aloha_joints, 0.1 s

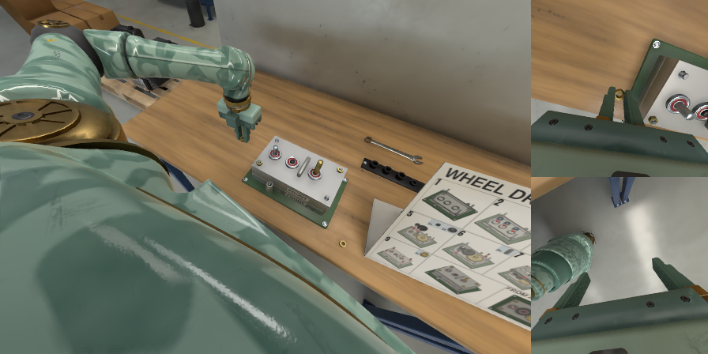R joints 170 38 108 132 30 10 -110, 120 -526 130, 0 -1 -100, 1 -100 1, 110. L joints 78 77 -86 124 109 -98 90, 360 350 114, -1 0 -100, 22 -98 -1, 16. Torso joints 370. Base. Head 40 60. Camera 106 43 540, 38 32 -87, 64 -77 0
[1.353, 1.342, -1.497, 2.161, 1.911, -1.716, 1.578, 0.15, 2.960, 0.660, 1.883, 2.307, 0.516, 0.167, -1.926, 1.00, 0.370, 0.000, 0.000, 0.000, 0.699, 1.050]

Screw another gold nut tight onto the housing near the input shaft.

[1.481, 1.140, -1.555, 2.057, 1.986, -1.775, 1.813, 0.00, 2.961, 0.658, 1.881, 2.307, 0.515, 0.170, -1.927, 1.00, 0.370, 0.000, 0.000, 0.000, 0.698, 1.049]
